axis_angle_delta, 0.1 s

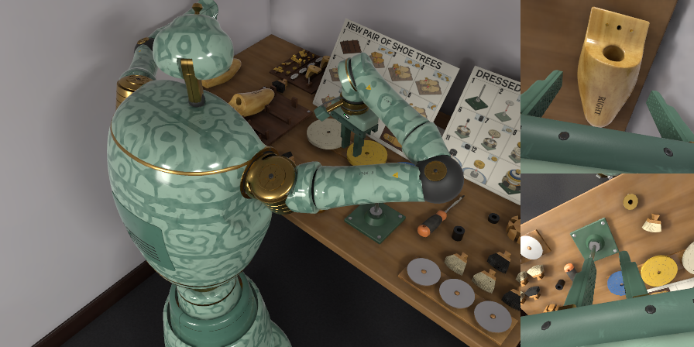R 326 -249 1118, 0 0 -100, 21 98 0, 30. L 579 515 921, 5 -1 -100, 8 100 -1, 105. Base. Camera -484 -761 1982, 49 51 -71, 67 -74 -6

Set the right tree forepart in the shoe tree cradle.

right position: -0.1 0.0 0.0
left position: 0.2 0.0 -3.0; rotation: 0.53 -0.85 0.07 0.5
base: 0.0 0.0 0.0
